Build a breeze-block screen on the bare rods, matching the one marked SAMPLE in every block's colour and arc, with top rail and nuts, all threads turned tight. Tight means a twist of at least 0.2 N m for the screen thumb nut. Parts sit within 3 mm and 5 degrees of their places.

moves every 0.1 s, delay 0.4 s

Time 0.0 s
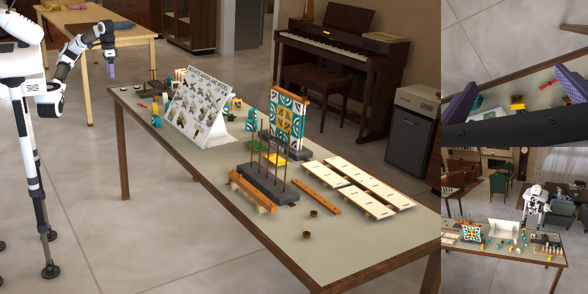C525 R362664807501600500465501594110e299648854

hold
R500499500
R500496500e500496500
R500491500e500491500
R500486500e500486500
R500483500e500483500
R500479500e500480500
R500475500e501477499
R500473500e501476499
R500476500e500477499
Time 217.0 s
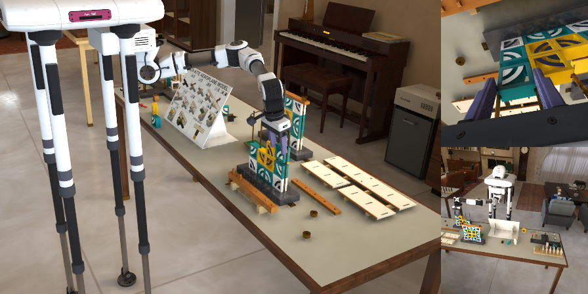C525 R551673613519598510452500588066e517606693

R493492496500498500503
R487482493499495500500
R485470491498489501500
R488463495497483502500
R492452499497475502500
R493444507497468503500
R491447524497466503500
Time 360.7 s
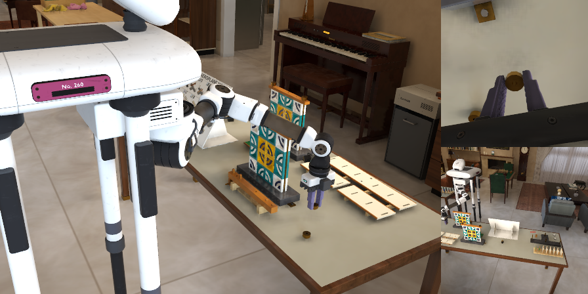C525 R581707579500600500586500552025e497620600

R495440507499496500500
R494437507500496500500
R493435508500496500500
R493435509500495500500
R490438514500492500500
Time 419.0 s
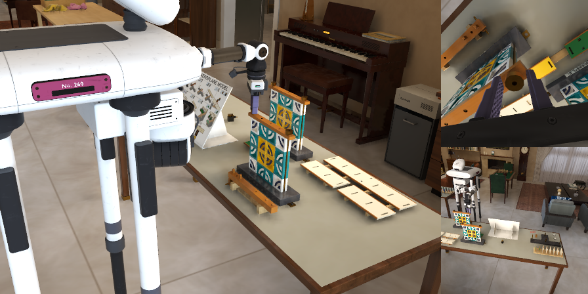C525 R532654656500600500493500600034e460597601

hold
R500500500500512500500
R500500500500532500500
R500501500500549500500
R500501500500555500500
R500501500499556500500
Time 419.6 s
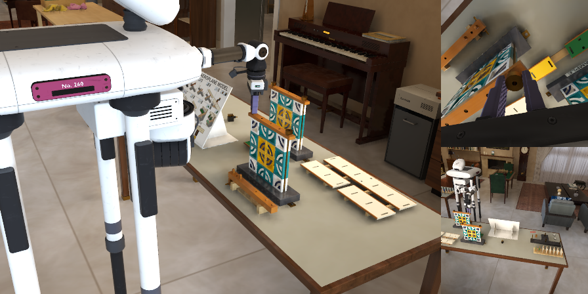C525 R532654656500600500495500600023e460597601

R500501500499556500500
R500501499500557500500
R500501499500557500500
R499501499499556500500
R499501499499556501500
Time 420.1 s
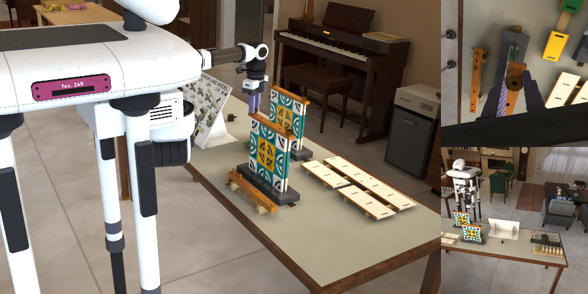C525 R532654657500600500578500562023e460600602

R499501499500556501500
R499501499500557500500
R499501499499556500500
R499501499499556501500
R499501499500556501500
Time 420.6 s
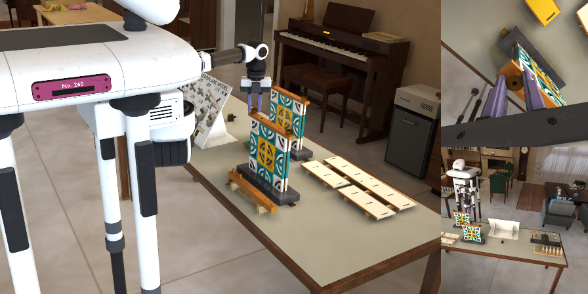C525 R532654657501600500595500469023e460603603

R499501499499557500500
R498501499499556500500
R498501499500556501500
R498501499499556501500
R499501500499557500500
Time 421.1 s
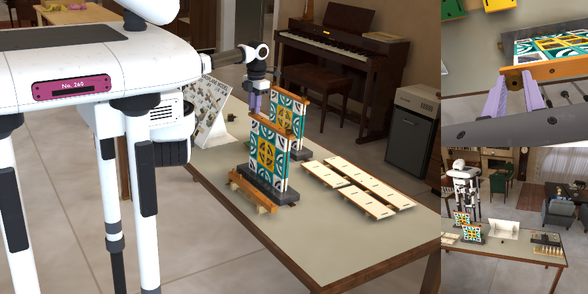C525 R532654657501600500536500407023e460605603

R499501500499556500500
R499501500499556501500
R499501500500556501500
R499501500500556500500
R499501500500556500500
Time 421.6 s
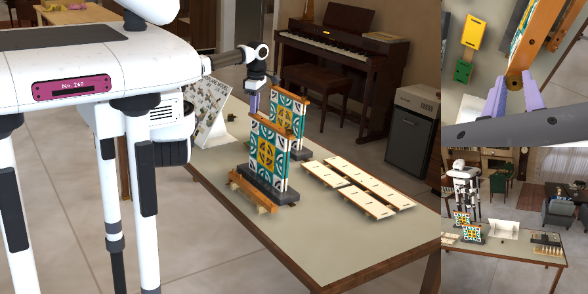C525 R532654656501600500442500418023e460607604

R499501500500557500500
R499501500500557500500
R499501500500556500500
R499501500500544500500
R499501500500524501500
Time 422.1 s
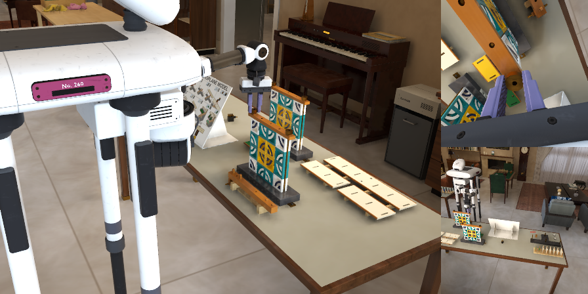C525 R532654656501600500401501512023e460608604

hold
hold
hold
R500501500500500500511
hold
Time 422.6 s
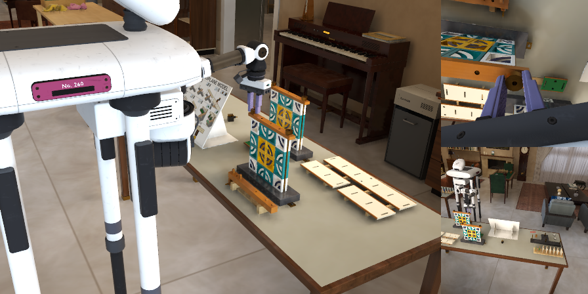C525 R532654656501600500425500566023e460609604

hold
hold
hold
hold
R500499500500495500500
R500499500500488500500
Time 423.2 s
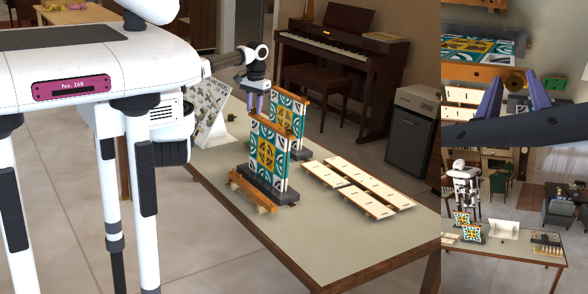C525 R532654656501600500425500566034e460609604

R500500500500475500500
R500500500500460500500
R500500500500450500500
R500500500500446500500
R500500500500445500500
R500500500500445500500
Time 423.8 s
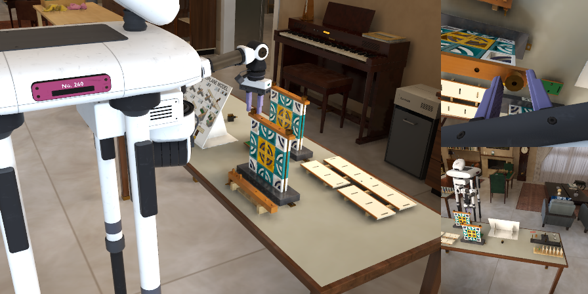C525 R532654656500600500411500547034e460608604

R500500500500445500500e500500500
R500500500500445500500
R500500500500445500500
R500500500500445500500
R500499500500445500500
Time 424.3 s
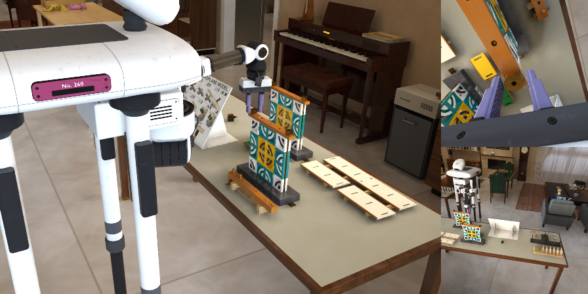C525 R532654656500600500410500456034e460607604

R500500500500445500500
R500500500500445501500
R500500500500445501500
R500499500501445500500
R500500500501445500500
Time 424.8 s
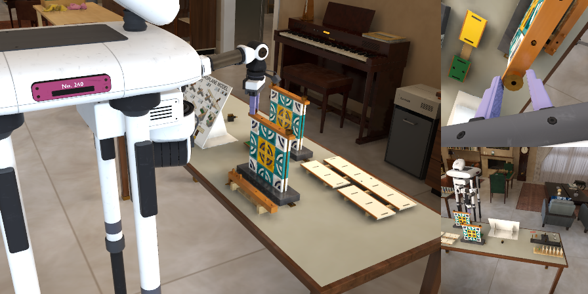C525 R532654656500600500495500400034e460606604

R500500500500446500500
R500500500500446500500
R500500500500445500500e500499500
R500500500501445500500
R500500501501445500500
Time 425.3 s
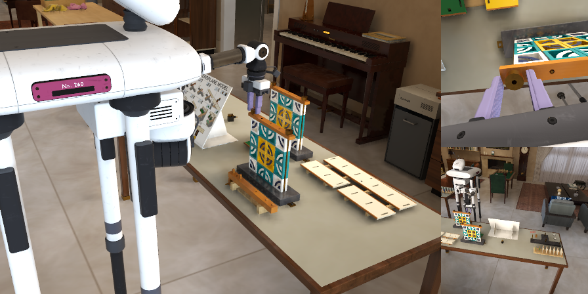C525 R532654656500600500572500431034e460603603

R500500500500445500500
R500500500500445500500
R500500500500445500500
R500500500500445500500
R500499500500445500500
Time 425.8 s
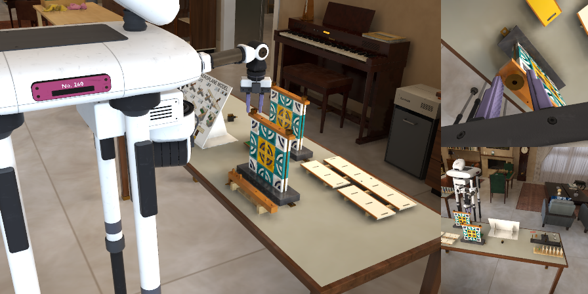C525 R532654656500600500598500519034e460602603

R500499500500445500500
R500500500500445500500
R500500500500457500500
R500500500500477500500
hold
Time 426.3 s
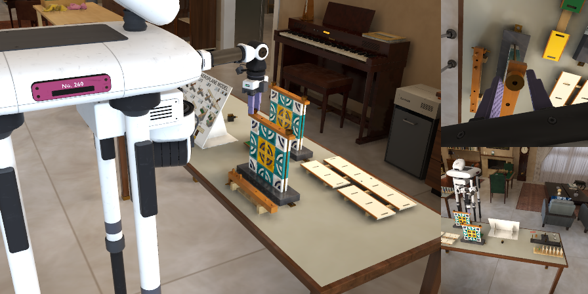C525 R532654656500600500540500591034e460598602

hold
R500500500500501500466
hold
hold
hold
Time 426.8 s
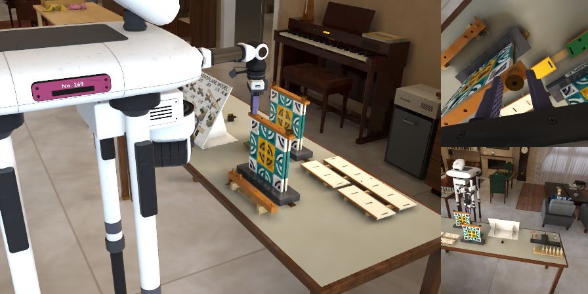C525 R532654656500600500492500600034e460597602

hold
hold
hold
hold
R500500500500512500500
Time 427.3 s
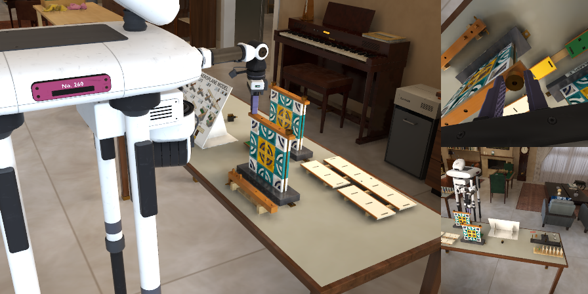C525 R532654656500600500493500600024e460597602

R500500500500532500500
R500500500500549500500
R500500500500555500500
R500500500500556500500
R500500500500556500500
R500500499500557500500
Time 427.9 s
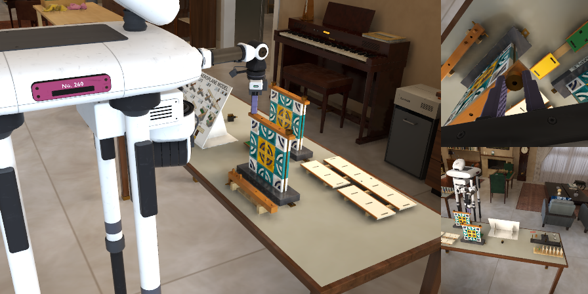C525 R532654656500600500521500598023e460598602

R500500499500557500500
R500500499500556500500
R499500499500556500500
R499500499500556500500
R499500499500556500500
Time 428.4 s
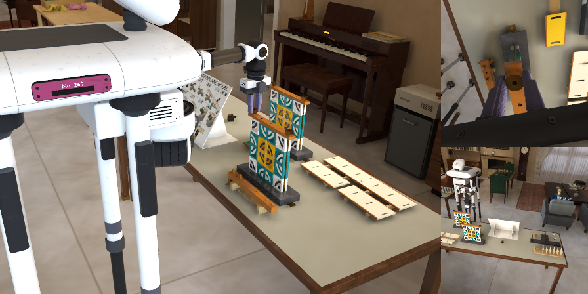C525 R532654657500600500596500527023e460601603

R499500499500556500500
R499500499499557500500
R499500499499557500500
R499500499500556500500
R498500499500556500500
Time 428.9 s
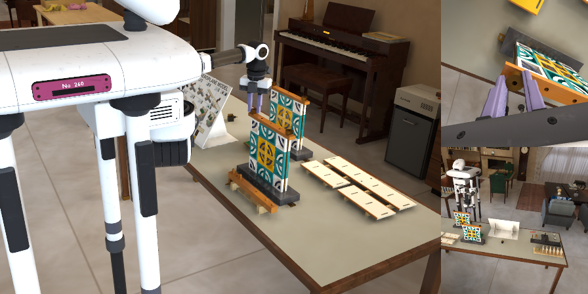C525 R532654657501600500583500444023e460604603

R498500499499556500500
R498500499499556501500
R498500500500556501500
R498500500499556500500
R498500500499556500500
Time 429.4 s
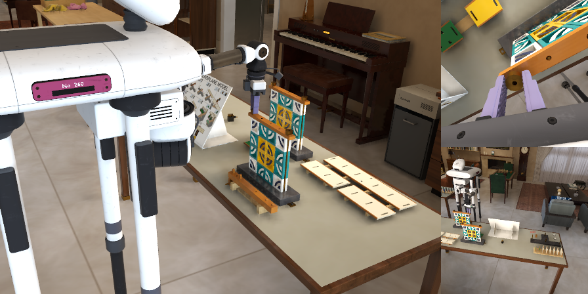C525 R532654656501600500499500400023e460606604

R499500500500557501500
R499500500500557501500
R499500500500556500500
R499500500500556500500
R499500500500556500500
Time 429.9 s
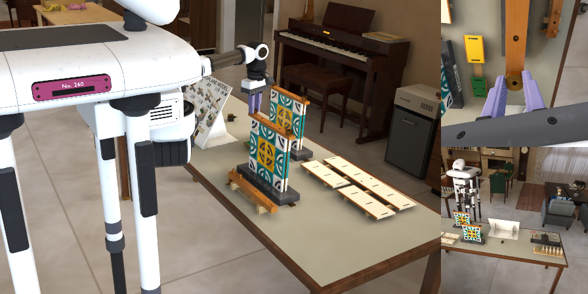C525 R532654656501600500416500445023e460607604

R499500500500556500500
R499500500500545500500
R499500500500524500500
hold
hold
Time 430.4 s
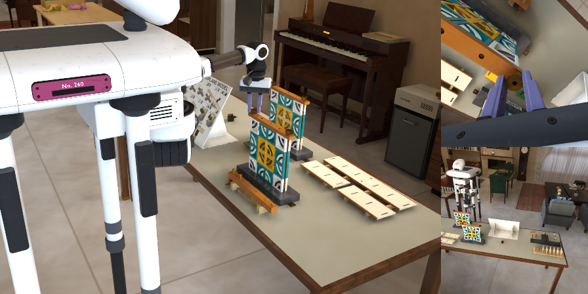C525 R532654656500600500408500539023e460609604

R500500500500500500511
hold
hold
hold
R500500500500498500500
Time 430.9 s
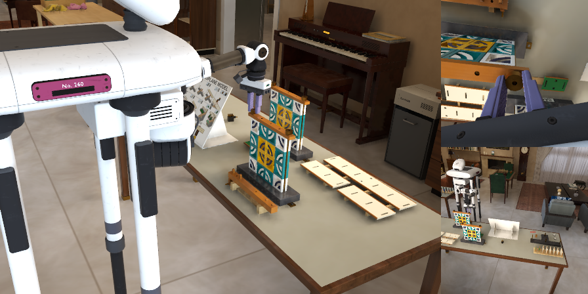C525 R532654656500600500425500566023e460609604

R500500500500492500500
R500501500500483500500
R500501500500467500500
R500500500500454500500
R500499500500447500500
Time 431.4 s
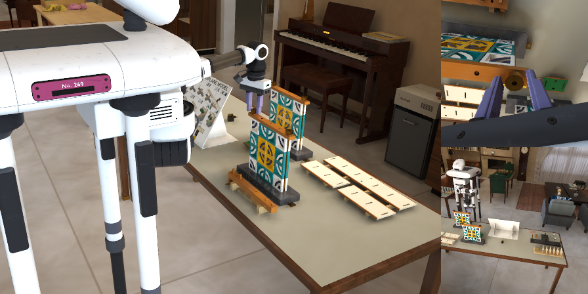C525 R532654656500600500422500563034e460609604

R500500500500446500500
R500500500500445500500
R500500500500445500500e500500500
R500500500500445500500
R500500500500445500500
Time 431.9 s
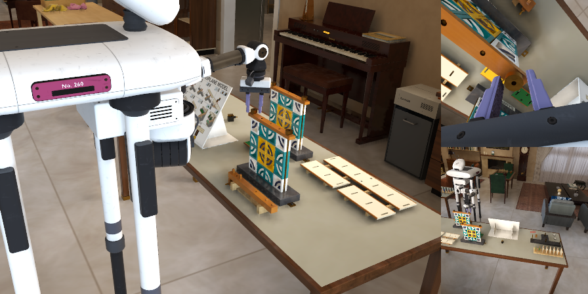C525 R532654656500600500400500492034e460608604

R500500500500445500500
R500499500500445500500
R500500500500445500500
R500500500500445501500
R500500500500446501500
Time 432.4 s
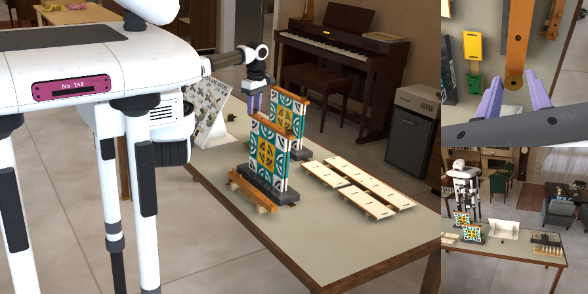C525 R532654656500600500450500414034e460607604

R500500500501446500500
R500500500501445500500
R500500500500445500500
R500500500500445500500
R500500500500445500500e500499500
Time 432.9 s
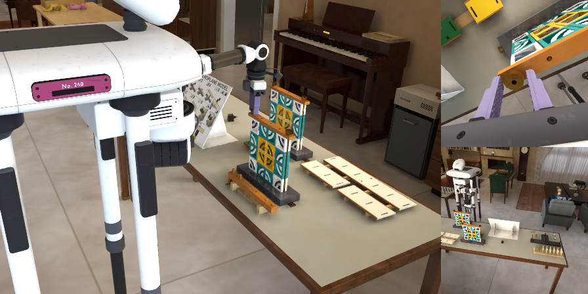C525 R532654656500600500541500409034e460605603

R500499500501445500500
R500500500501445500500
R500500500500446500500
R500500500500446500500
R500499501500445500500
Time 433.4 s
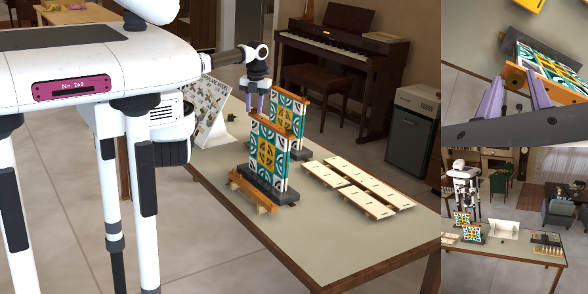C525 R532654656500600500598500482034e460603603

R500500500500445500500
R500500500500445500500
R500500500500445500500
R500499500500445500500
R500500500500449500500
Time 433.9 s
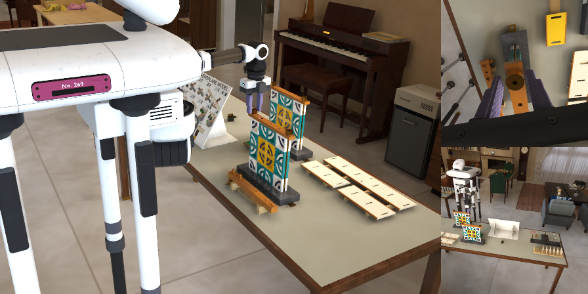C525 R532655656500600500565500576034e460600602

R501500500500467500500
R500500500500486500500
hold
R500500500500500500466
hold
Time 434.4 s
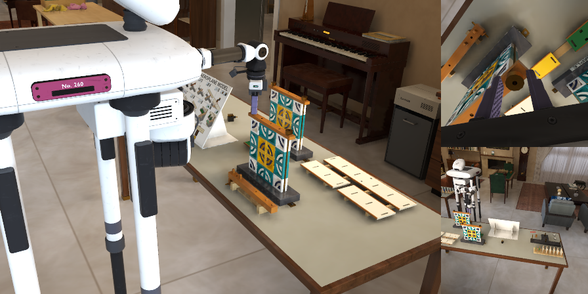C525 R532654656500600500495500600034e460597602

R500500500
hold
hold
hold
R500500500500504500500
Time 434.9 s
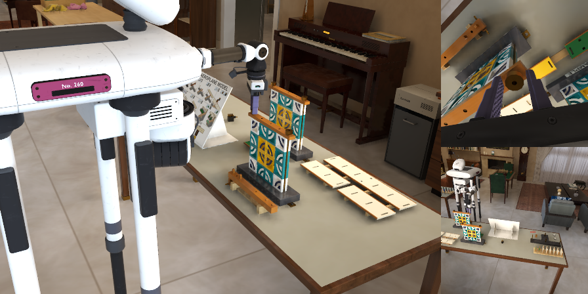C525 R532654656500600500493500600024e460597602

R500500500500522500500
R500500500500542500500
R500500500500554500500
R500500500500556500500
R500500500500556500500
R500500500500556500500
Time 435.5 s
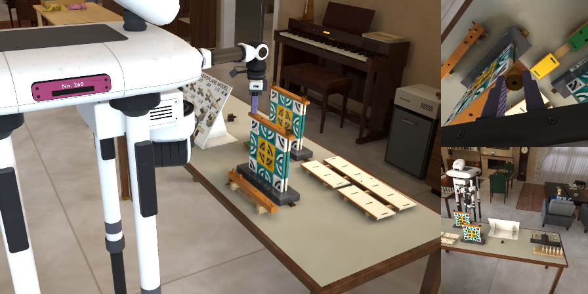C525 R532654656500600500530500595023e460598602

R499500500500556500500
R499500499500556500500
R499500499500556500500
R499500499499557500500
R499500499499557500500
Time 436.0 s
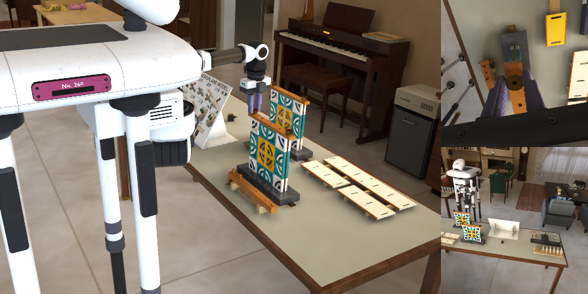C525 R532654657500600500593500537023e460601603

R499500499500556500500
R499500499500556500500
R499500499499556500500
R499500499499556501500
R499500499499556500500
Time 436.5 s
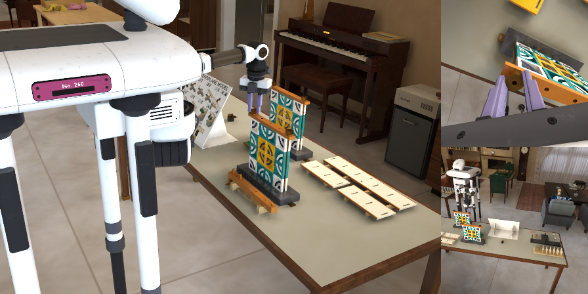C525 R532654657501600500582500443023e460604603

R499500499499557500500
R499500499500557500500
R499500500499556500500
R499500500499556500500
R499500500500556500500
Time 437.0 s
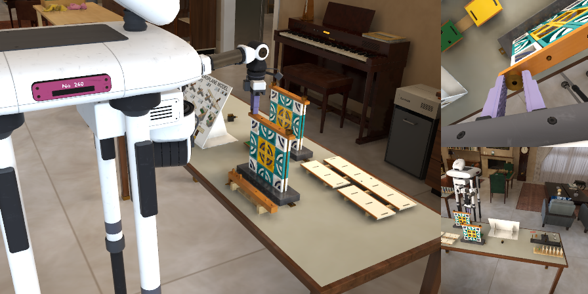C525 R532654656500600500499500400023e460606604

R499500500500556500500
R499500500500556500500
R499500500500557500500
R499500500500557500500
R499500500499556500500
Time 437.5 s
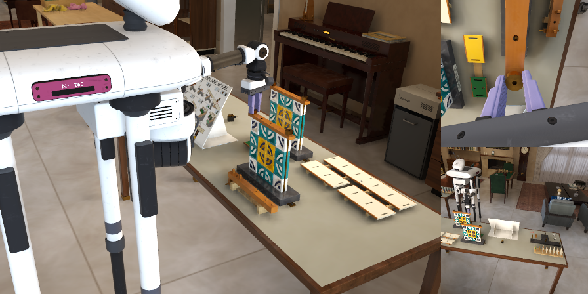C525 R532654656501600500416500445023e460607604

R499500500499556500500
R499500500500553500500
R499500500500535500500
hold
hold
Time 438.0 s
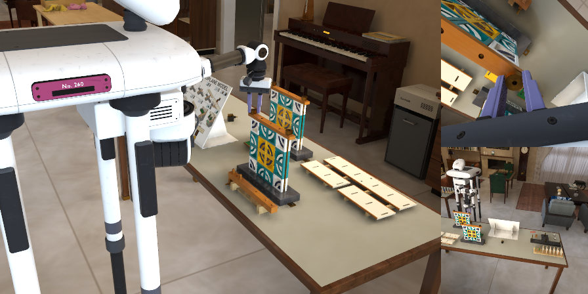C525 R532654656501600500408501539023e460609604

hold
R499500500500500500511
hold
hold
hold
R501500500500495500500
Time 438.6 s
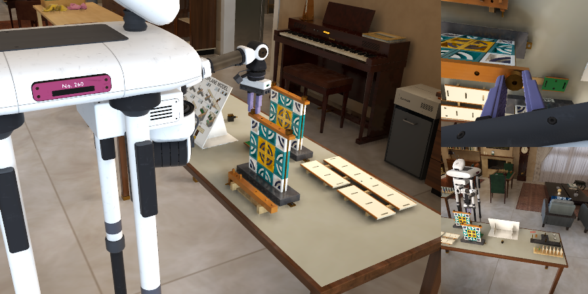C525 R532654656500600500425500566024e460609604

R501500500500488500500
R501500500500475500500
R500500500500460500500
R500500500500450500500
R500500500500446500500
